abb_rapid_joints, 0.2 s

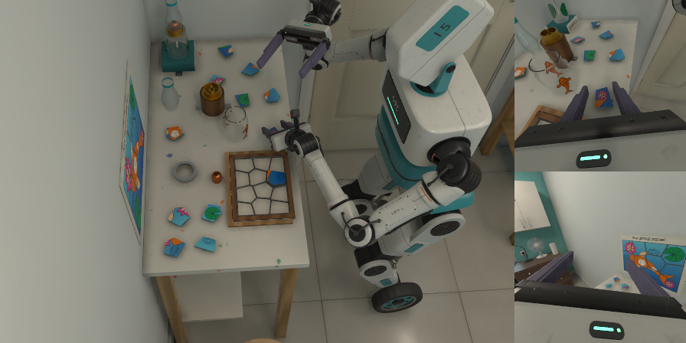R joints 45 29 4 137 -110 80 30, 451 -116 1237, 68 73 -7, 69 -66 -31, 128. L joints 47 8 -66 95 -129 54 -4, 439 -205 849, 20 -76 -62, -97 -25 0, 58. Torso joints 321. Base. Camera 737 962 2433, -11 -53 -84, -98 18 2
T_ROB_R: MoveAbsJ [45.2,29.1,3.7,137.1,-110.3,80.1,30.0], vmax, fine, tool0;
T_ROB_R: g_MoveTo 128.0;
T_ROB_L: MoveAbsJ [47.3,7.8,-66.5,95.0,-129.2,53.6,-4.1], vmax, fine, tool0;
T_ROB_L: g_MoveTo 58.4;
Set_torso [321.4];
Set_base [0.0,0.0,0.0];

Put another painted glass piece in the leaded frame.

T_ROB_L: MoveAbsJ [45.6,8.2,-67.3,94.3,-130.5,51.8,-4.4], vmax, fine, tool0;
Set_base [-0.2,0.0,0.0];
